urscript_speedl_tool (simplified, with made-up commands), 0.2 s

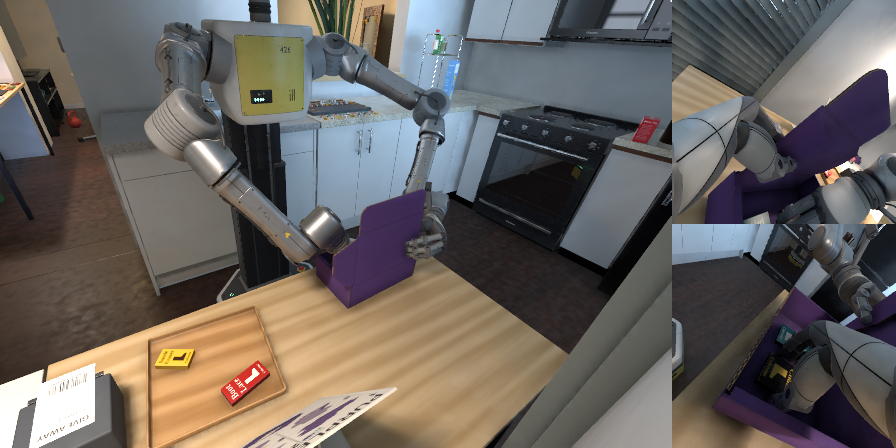R 67 578 657, 0 100 0, 83 0 56, 63, tips 12 12 134, 25 92 135, 7 91 135, -11 89 131. L 216 464 644, -84 18 -52, -53 0 85, 3, tips 15 -28 134, 24 -48 133, 6 -48 133, -11 -52 132. Base. Camera 1397, 3 53 85, 100 -5 0

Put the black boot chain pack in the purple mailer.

right: speedl(in_tool([-0.001, -0.001, -0.091, 0.00, 0.00, 0.00]), a=5)
right: rq_move(100)
right: set_thumb([0.000, 0.000, 0.000])
right: set_index([0.000, 0.000, 0.000])
right: set_middle([0.000, -0.006, 0.003])
right: set_ring([0.000, 0.000, 0.000])
left: speedl(in_tool([0.000, 0.000, 0.000, 0.00, 0.00, 0.00]), a=5)
left: rq_move(255)
left: set_thumb([0.000, 0.000, 0.000])
left: set_index([0.000, 0.000, 0.000])
left: set_middle([0.000, 0.000, 0.000])
left: set_ring([0.000, 0.000, 0.000])
set_base([0.000, 0.000, 0.00])
